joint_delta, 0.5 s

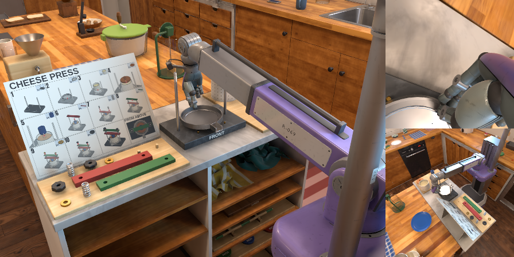R joints -7 101 221 -5 -99 17, 719 83 56, -54 4 -84, 82 -20 -54, 0, tips 15 39 122, 23 52 120, 7 52 121, -8 29 64, -17 31 56. Torso joints 562. Camera -383 698 698, 76 -42 -50, -50 -87 -3

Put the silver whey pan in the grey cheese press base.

R500492499501505501500t504530483i499494498m498490496r500500499l500500500
